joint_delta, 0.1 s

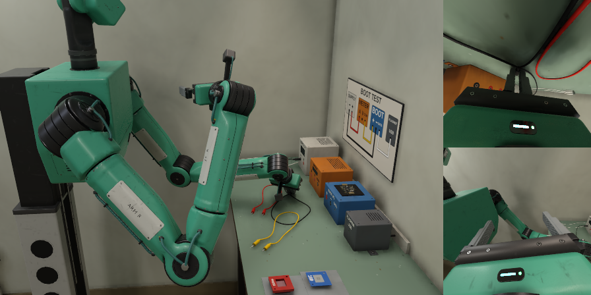R joints 41 21 -6 127 -60 82 -19, 385 -90 1319, -31 95 -7, 95 31 -1, 110. L joints 31 1 -22 73 -29 -89 71, 721 236 836, 39 55 -74, -81 58 0, 10. Torso joints 708. Base. Camera 363 -1129 1530, 6 94 -34, 100 -7 -2

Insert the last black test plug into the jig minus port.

L499502500511503497493490 B500500500
